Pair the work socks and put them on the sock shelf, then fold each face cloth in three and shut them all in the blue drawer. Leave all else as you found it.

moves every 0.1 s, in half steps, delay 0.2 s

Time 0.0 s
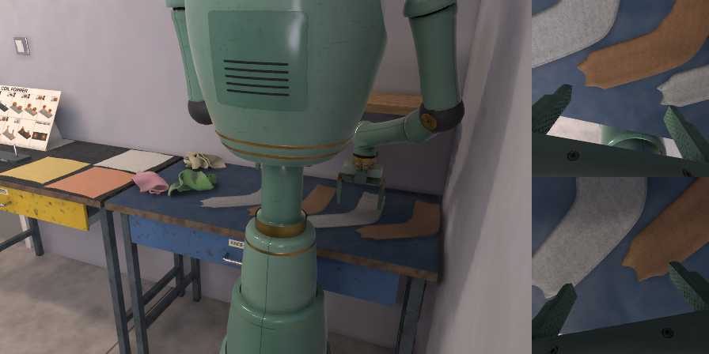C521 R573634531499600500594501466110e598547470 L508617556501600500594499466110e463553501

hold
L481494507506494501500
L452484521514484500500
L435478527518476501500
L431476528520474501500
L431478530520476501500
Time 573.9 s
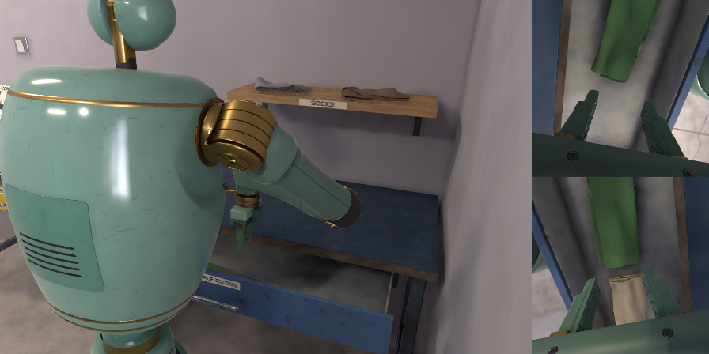C521 R487651500496600501536500593051e543598450 L440649520505600498463500407051e366591529

Re501464504 Le502468498
L500498500
hold
hold
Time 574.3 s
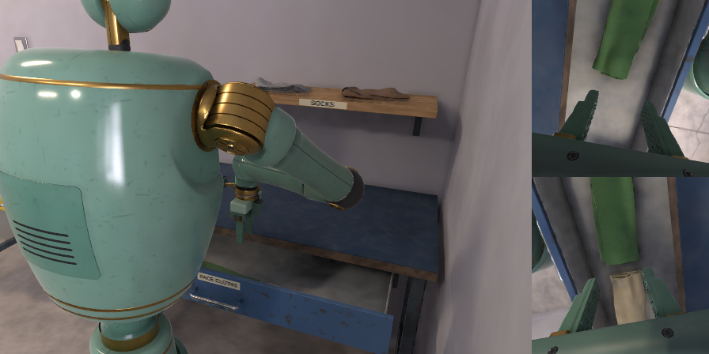C521 R487648499496600501536500593051e544587451 L439646520504600498463500407051e366581528

hold
R500498498
B500505500
B500514500
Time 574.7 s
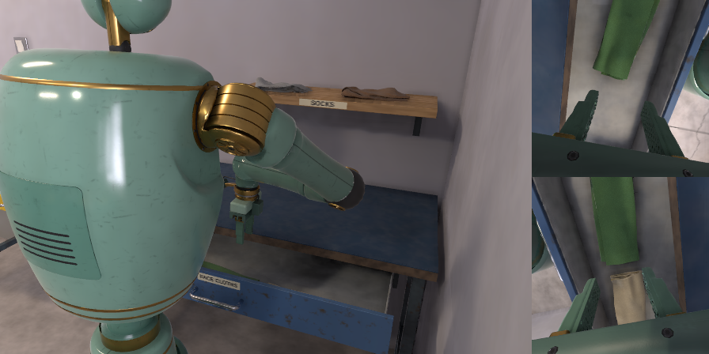C521 R487647499496600501536500593051e544587451 L440645520504600498463500407051e366581528

B499523500
B499532500
B499540500
L498500500 B499546501
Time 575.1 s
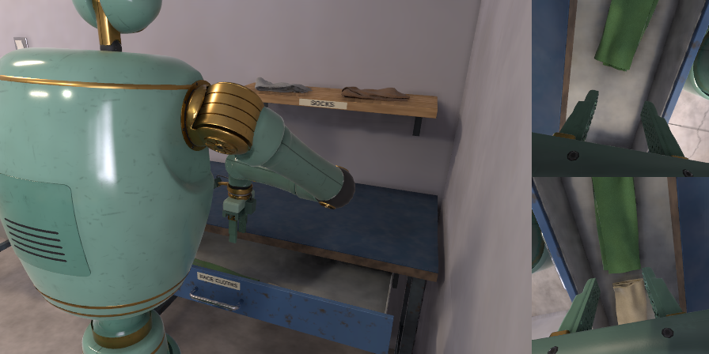C521 R480647502495600501536500593051e539587453 L433645523504600498463500407051e361581531

B499550501
B499553500
B499555500
B499554501
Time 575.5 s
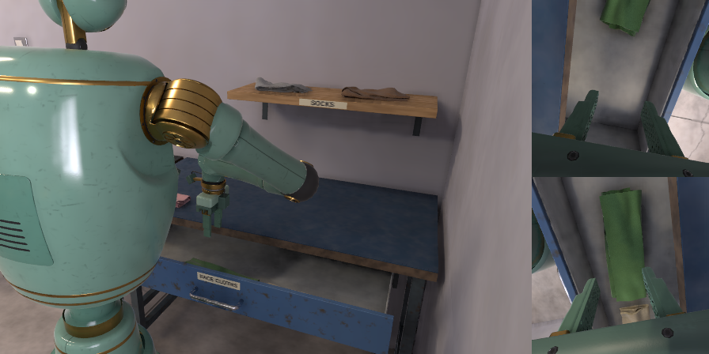C521 R460647510496600501536500593051e520587460 L413645530504600498463500407051e342581537

B499551501
B499547500
B499542500
B500534500
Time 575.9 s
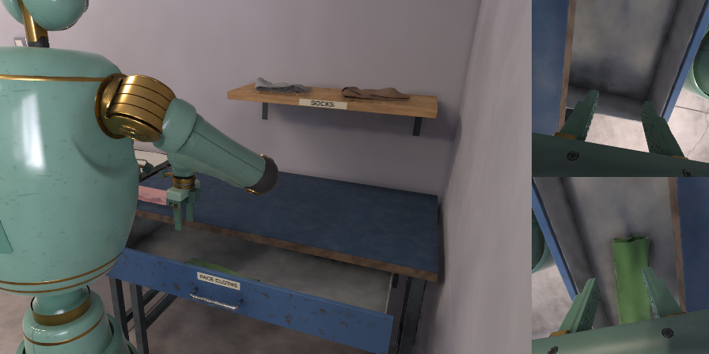C521 R438647518496600501536500593051e498587469 L391645539505600498463500407051e320581546

B500525500
B500516500
B500507500
hold
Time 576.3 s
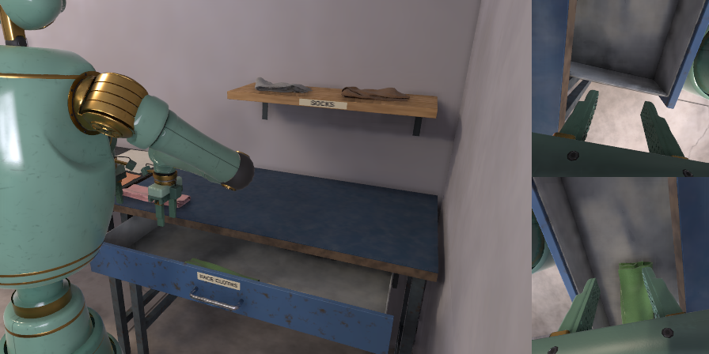C521 R426647523496600501536500593051e484587475 L378646544505600498463500407051e306581551

hold
hold
hold
hold
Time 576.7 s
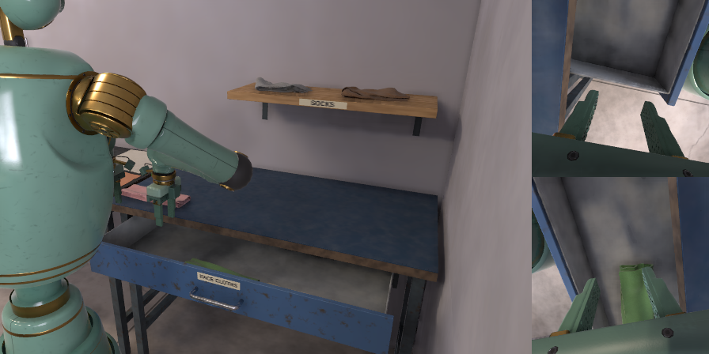C521 R425647523496600501536500593051e482587475 L378645544504600498463500407051e304581552

hold
R526516490498502498493
R551532481497504495500
R562536477497504493497
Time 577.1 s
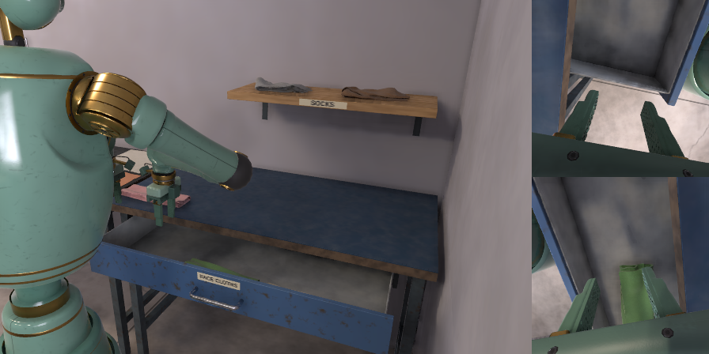C521 R426648523496600501536500593051e482587475 L378645544504600498463500407051e304581552

R560538476499504494493
R553550481498504498493
R544562486500502500496
R542566488
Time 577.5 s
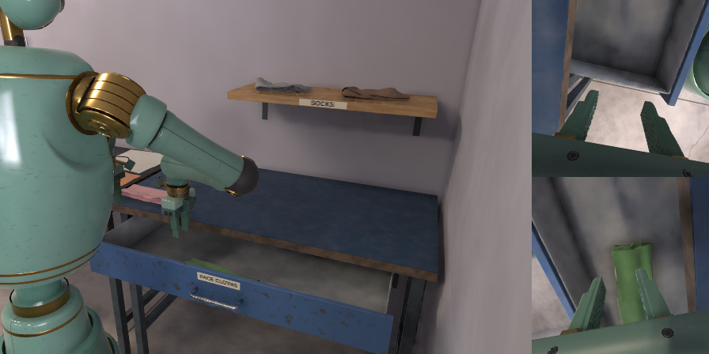C521 R439657518500600499539501592034e486587467 L378645544504600498463500407051e304581552

R540564488
R528556490
R515550494
R508548497
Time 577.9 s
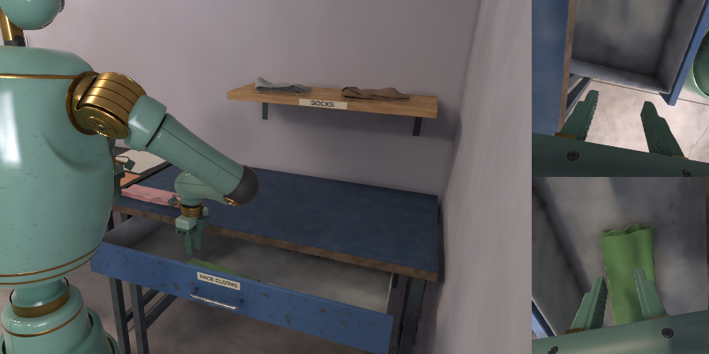C521 R447670516499600499539501592033e487590461 L378645544504600498463500407051e304581552

R507544497
R504534499
R502522500
R500516500
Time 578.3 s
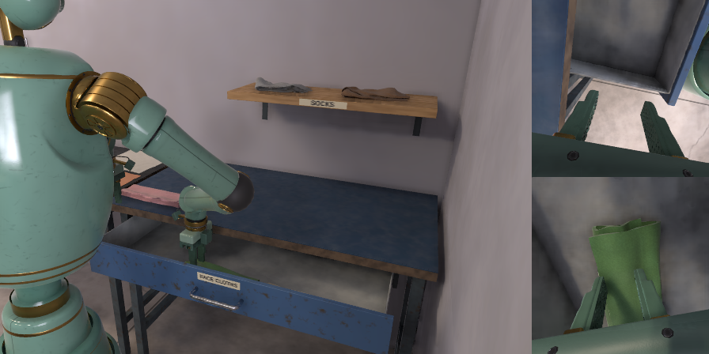C521 R450682515499600499539501592033e484594460 L378645544504600498463500407051e304581552

R498514498
R498508500
R500502500
R500500500
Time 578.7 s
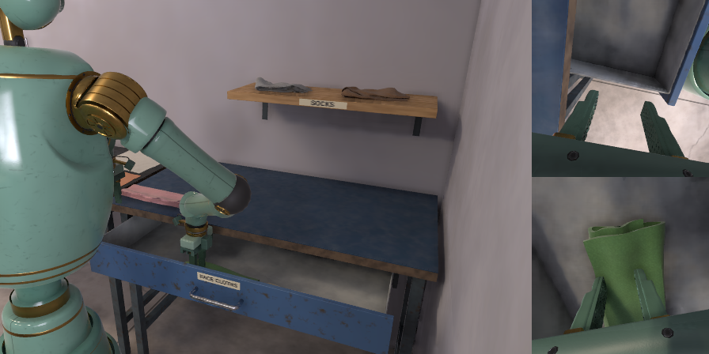C521 R450685515499600499539501592033e482596460 L378645544504600498463500407051e304581552

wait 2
R500502500
R500506500
R500506498
hold
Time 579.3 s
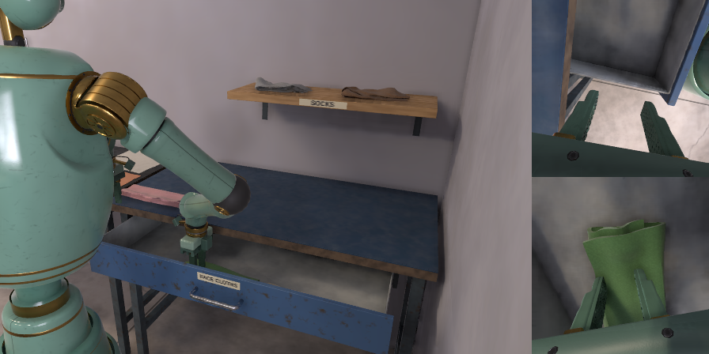C521 R450686515500600499539501592033e481596461 L378645544504600498463500407051e304581552

R500502500
hold
hold
hold
R502500498
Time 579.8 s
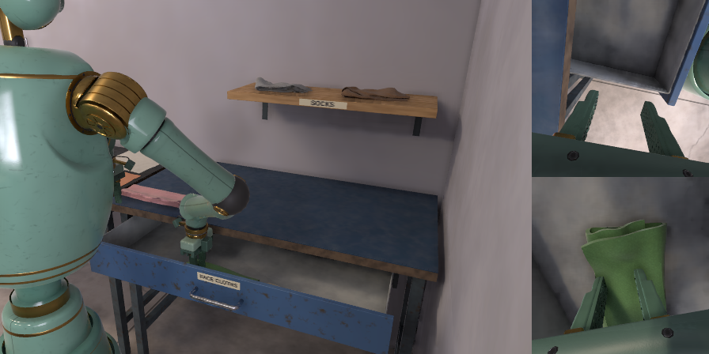C521 R450687515500600499539501592033e481596461 L378645544504600498463500407051e304581552

R505502497
R507502495
R509500493
R511500492
R511502492
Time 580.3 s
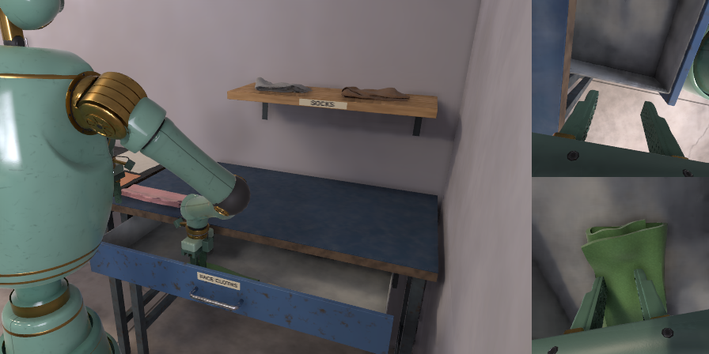C521 R451687515500600499540501592033e481596460 L378645544504600498463500407051e304581552

R511502492
R513502492
R513502492
R511500494
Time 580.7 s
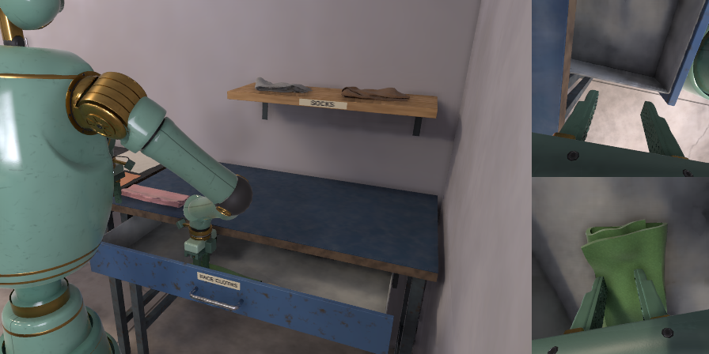C521 R453687513500600499539501592033e483595458 L378645544504600498463500407051e304581552

R507500495
R505502495
hold
R502502498
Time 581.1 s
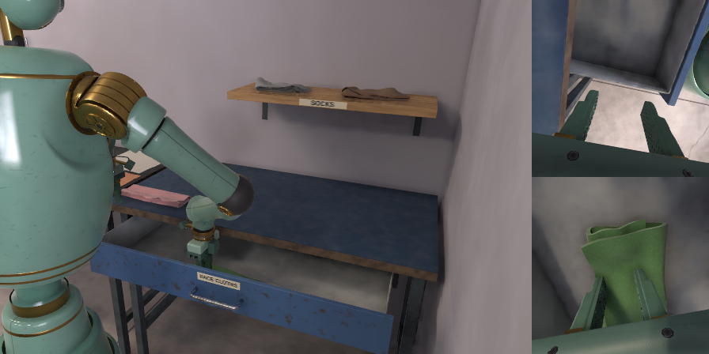C521 R456687512500600499539501592033e484594457 L378645544504600498463500407051e304581552

hold
hold
R502490498
R502480498
R500476500500500498500
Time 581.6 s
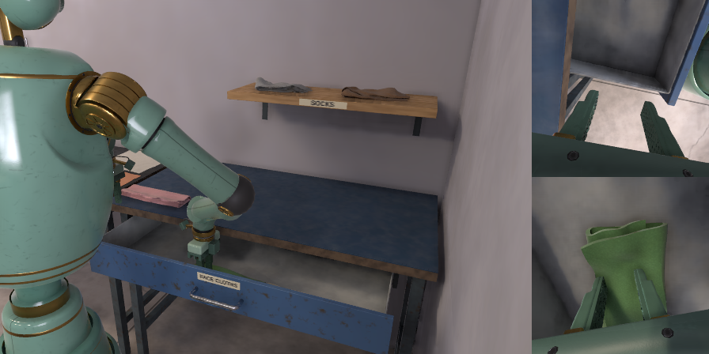C521 R456687512499600499539501592033e484594457 L378645544504600498463500407051e304581552

R498472502498500498505
R493454503
R489436505500500500500
R485430504
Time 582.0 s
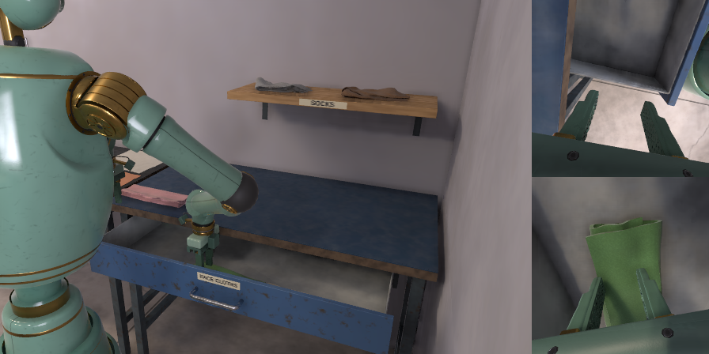C521 R456681512501600499540501592038e486592456 L378645544504600498463500407051e304581552

R485430506500500500507
R478434509
R472438514
R469440516
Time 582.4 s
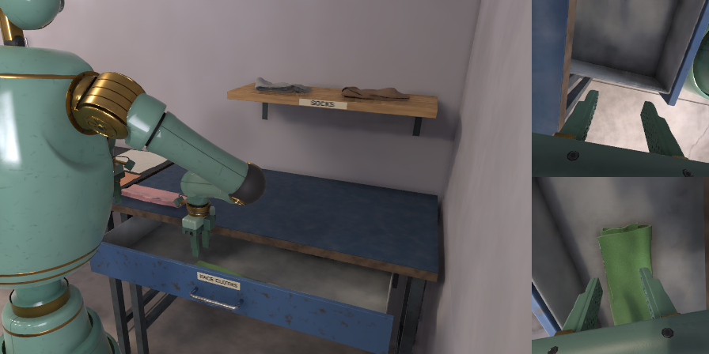C521 R453665513501600500539500592045e490587456 L378645544504600498463500407051e304581552

R469440516
R467442516
R465444519500500500506 L500498502
R469452534500500502500 L502488516500502500500
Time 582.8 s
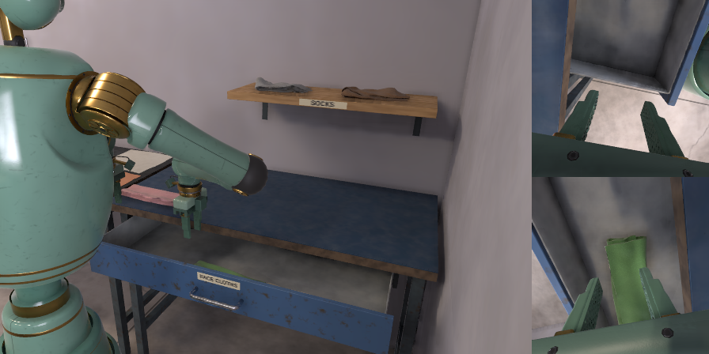C521 R446652517501600499540500592045e491584461 L378645544504600498463500407051e304581552

R471460548499500504500 L503476533
R474464555501500504500 L502472541500502500500
R474466555501500504500 L500470542500504500500
R474466553501500504500 L502470541
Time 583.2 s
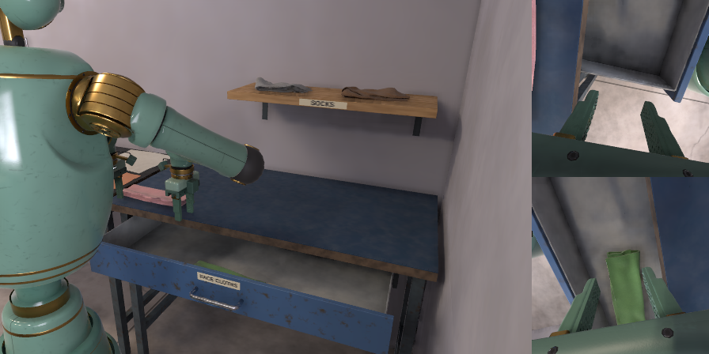C521 R439642525499600500539501592051e489581471 L378642549504600498462500407051e304579553

R474468553503500505500 L502472543500502500500
R475480561 L506480553
R476490569 L509490566
R477496575 L508496572
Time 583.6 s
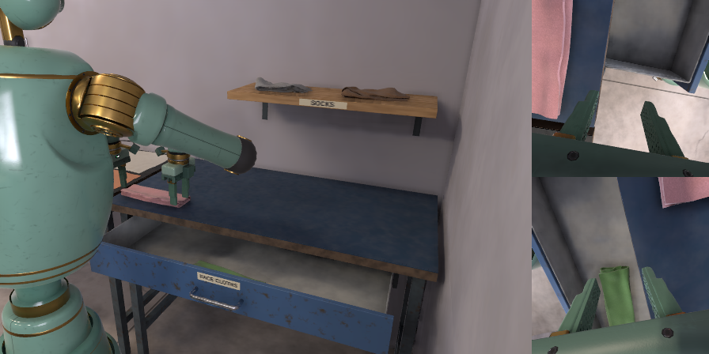C521 R434635537496600501539501592051e484579481 L378636559504600498460499408051e304574556

R477500577 L508496572
R477498577 L508496570
R477496574 L506496568
R481504562 L506504557
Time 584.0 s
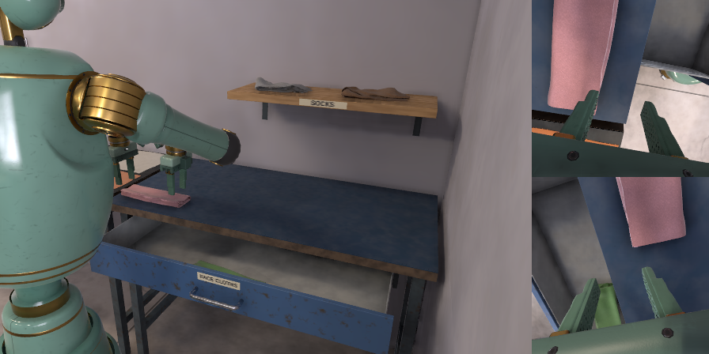C521 R429635552495600500539501592051e474578493 L380635573504600497460499408051e308572557

R486514553 L504512545
R489520545 L505516537
R490520539 L503516533
R493512523 L503510521
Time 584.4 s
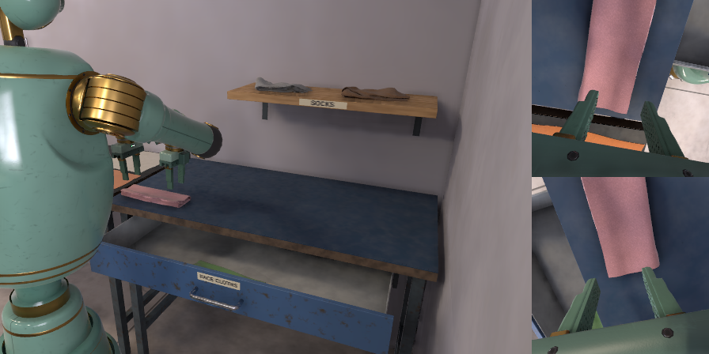C521 R424636568495600500539502592051e461576502 L382637587504600497460499408051e313572558

hold
hold
hold
R498514498 L498512500
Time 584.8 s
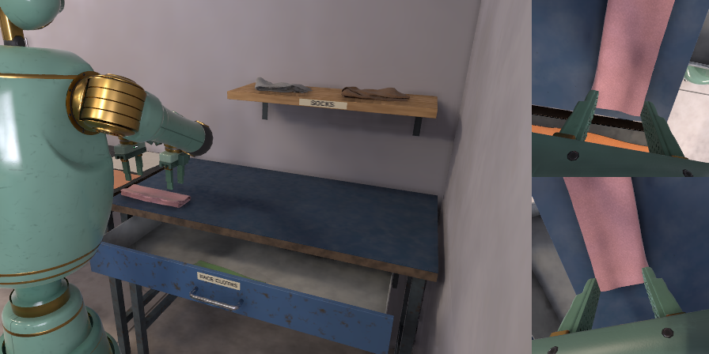C521 R423638572496600501539501592051e455576506 L382639591504600497460499408051e317573557

R498528500 L498526500
R498532500 L498532498
R498528500 L496532497
R498524500 L496528497
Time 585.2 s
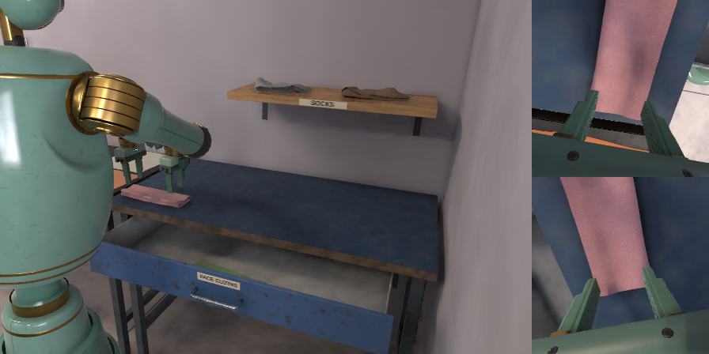C521 R423643572495600501539501592051e454577505 L382642591504600497460499408051e317574557

R498522498 L498522500
R498524498 L500522500
R500522500 L500520500
R500512500 L500512500
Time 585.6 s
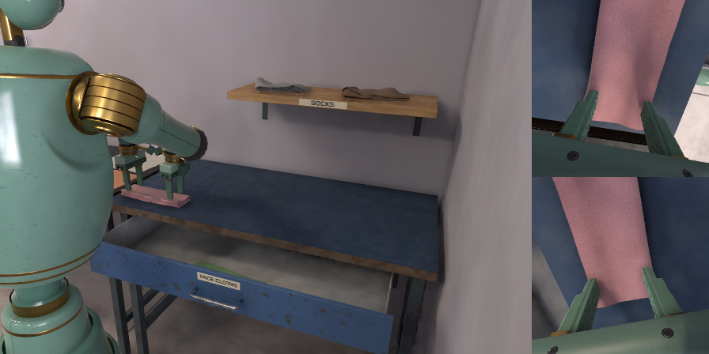C521 R423648572495600501539501592051e451579505 L381648590504600497460499408051e318577555

hold
hold
hold
R498504500 L500502498
L500506498
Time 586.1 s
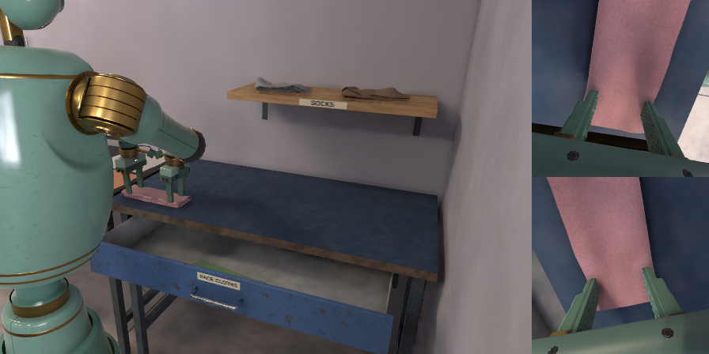C521 R423651572496600501539501592051e450580505 L381651590504600498460500408051e319578554

R500504498 L500508500
R500506498 L500508500
hold
R500506500
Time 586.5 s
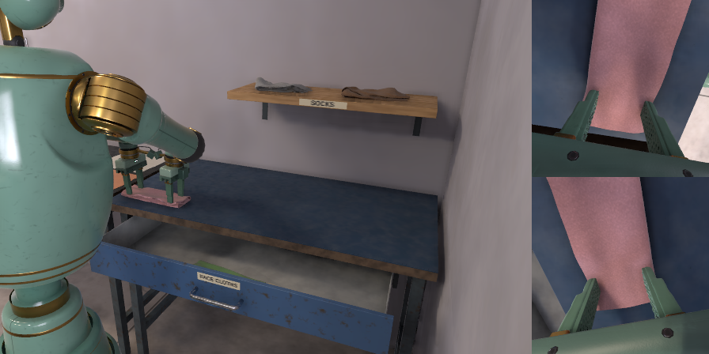C521 R422651572496600502539500592051e449581505 L382652590504600498460500408051e319579554

L498508500
R500506500
hold
hold
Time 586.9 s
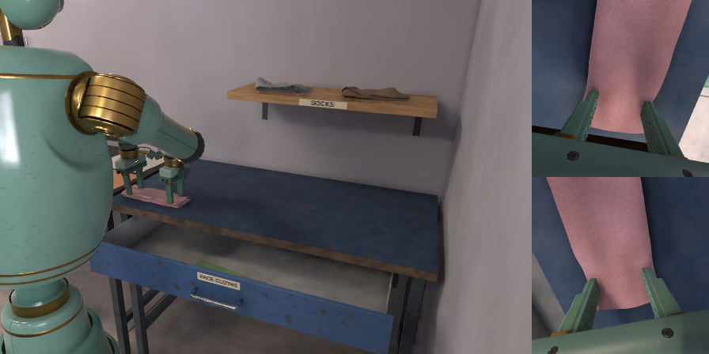C521 R422651572496600502539500592051e449581505 L382652590505600498460500408051e319579554

R502508498
L500508502
hold
R502508500498500502496 L498506500500500500496
hold
R502506498498500500496 L500508502498500500496
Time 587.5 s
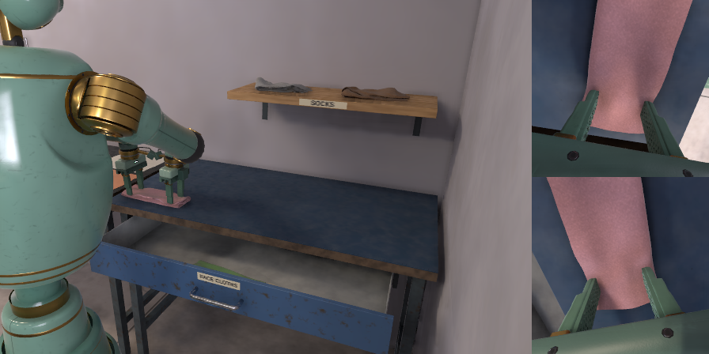C521 R422652572496600502539500592051e449581505 L382652590505600498460500408051e319579554

R502506498
R502506500498500500497 L500504500500500502497
R502506500 L500506502
R502506500500500500496 L498506502500500500496
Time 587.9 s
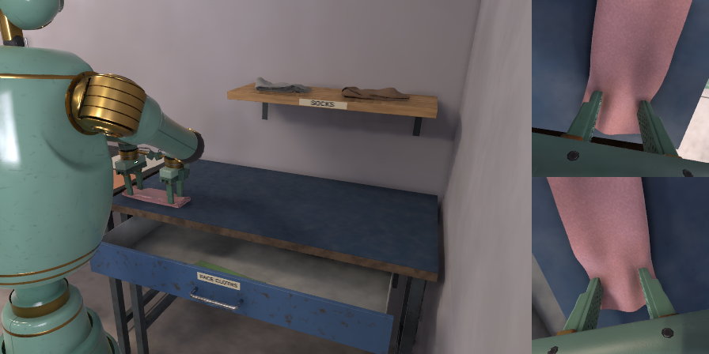C521 R422652572495600502539500592044e449581505 L382653590505600498460500408043e319579554

L498506500
R502506498500502500496 L498506500500500500496
L498508500
R502508498498500500496 L498508500498500502496
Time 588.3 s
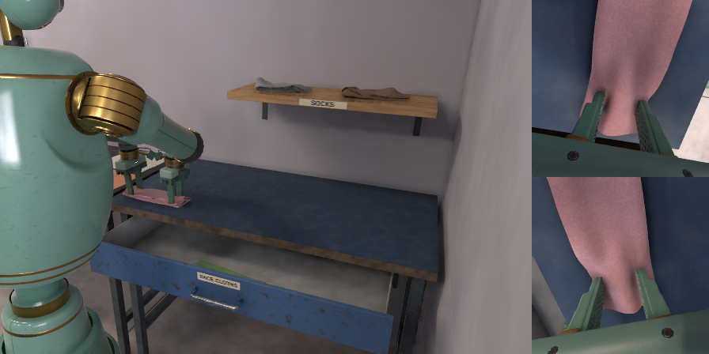C521 R422652572495600502539500592038e449581505 L382653590505600498460501408037e319579554

hold
R502506498500500500496 L498508500500500500496
R502508498
R502508498500500500496 L498506500500500502496
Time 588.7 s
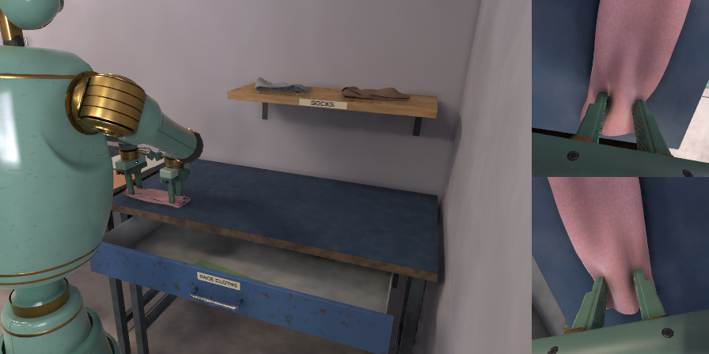C521 R422652572495600501539501592032e448581505 L382653590505600498460500408032e319579554

hold
R502508500498500500496 L500508500500500500496
hold
R502508498500500500497 L498508500500500500496
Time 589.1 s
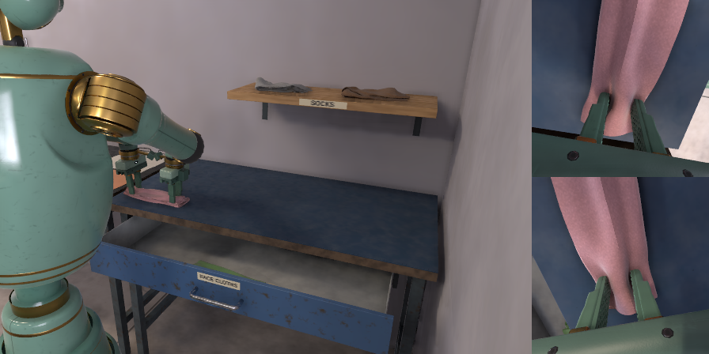C521 R422652572495600502539500592026e449581505 L382653590505600498460500408027e319579554

hold
R502508498498500500496 L498508500498502502496
hold
R502508500500500500496 L500508502500500500496
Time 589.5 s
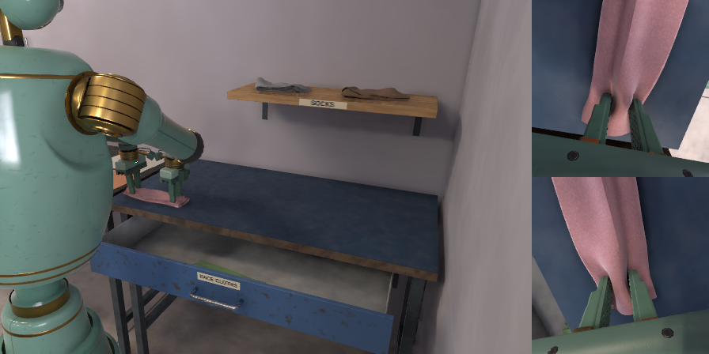C521 R422652572495600502539500592021e449581505 L382653590505600498460501408022e319580554

hold
R502508498500502500496 L498508502500500500496
hold
hold
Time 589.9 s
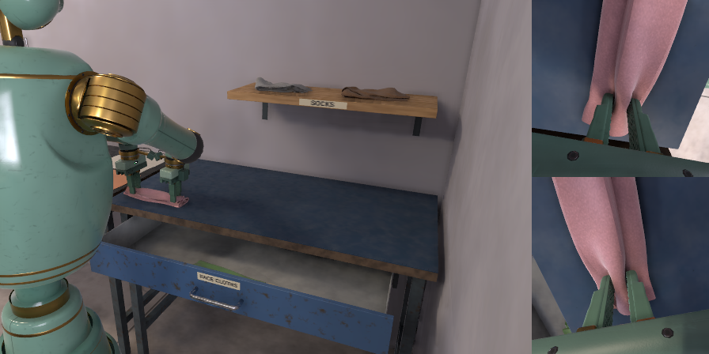C521 R422652572495600502539500592017e449581505 L382653590505600498460500408019e319579554

L498506500500500500496
R502508500498500500496
L500508502500500502506
R502508498500500500506
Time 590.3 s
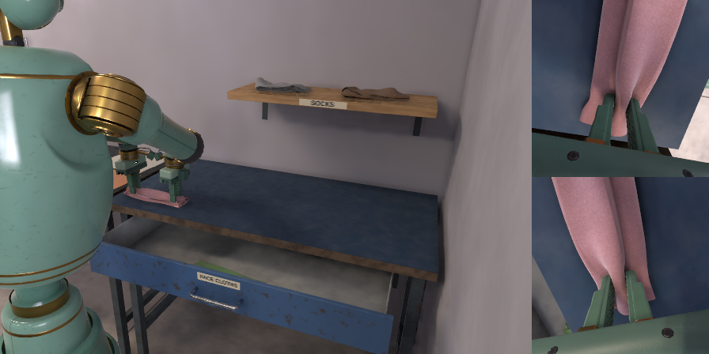C521 R422652572495600502540500592015e449581505 L382653590505600498460500408016e319580554

hold
hold
hold
R502498500 L498498500
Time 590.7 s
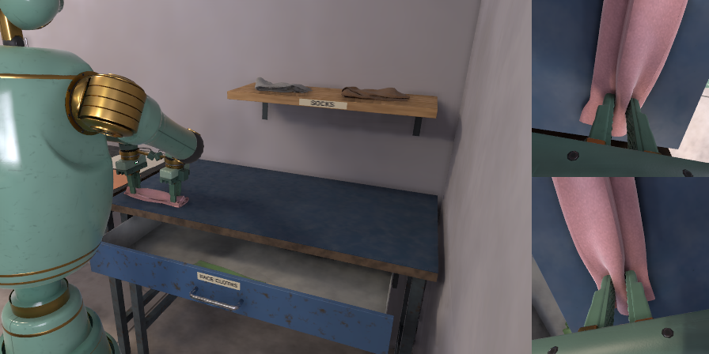C521 R422652572495600502539500592015e449581505 L382653590505600497460500408016e320579554

R502488500 L498488500
R502482500500500500506 L500482500500500500506
R500476500 L500476500500500500506
R498470498 L500470498500500500506
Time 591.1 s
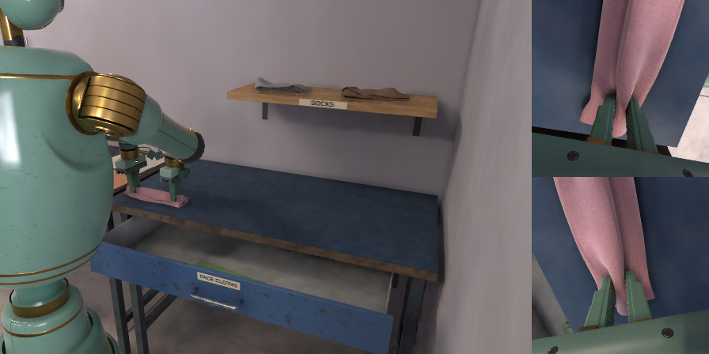C521 R422651572495600501539501592014e450581505 L382652590505600498460500408015e319579554

R498464498 L500466498
R501462496 L500464500500500500506
R503464494 L501464496
R503466482498500500500 L505464482
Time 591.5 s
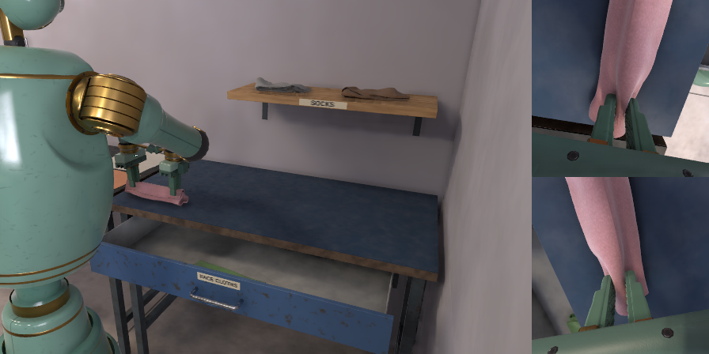C521 R422645572495600502539500592014e453579505 L382645590505600498460500408013e317576556

R505468466 L507466465
R509478453 L507480451
R512492445 L510494445
R514500441498498500500 L510500443
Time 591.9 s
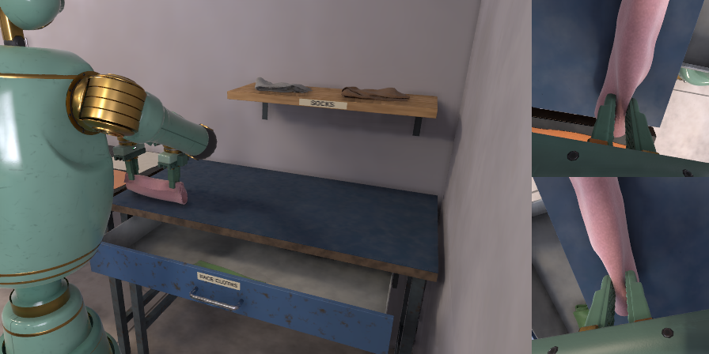C521 R423637568495600502539500592014e459577503 L383638586505600498460500408013e314573557

R515502439 L510498445500498500500
R513502441 L510498443
R513502441498498500500 L511500441
R513504441 L511502441498500500500
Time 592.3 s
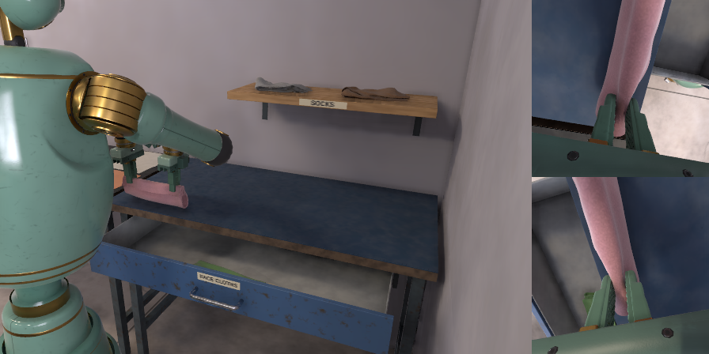C521 R426636556495600502539500592014e470579495 L385637574505600498461500408013e313574557

R513502441 L508502443498498500500
R512500443498498500500 L508498443
R514500443 L511496441
R514500441 L513498441
